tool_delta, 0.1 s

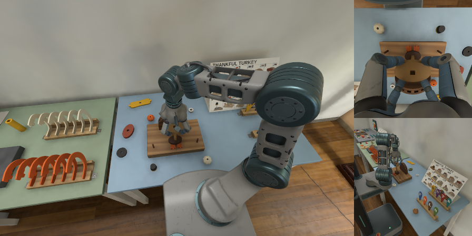R -11 554 352, 0 100 0, -80 0 60, 64, tips 0 -42 157, 41 0 157, 0 41 157, -42 0 157. Base. Head -7 54. Camera 742, 0 81 59, 100 0 0

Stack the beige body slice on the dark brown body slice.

R500500502500500500485t500509498i485500496m500485496r516500495
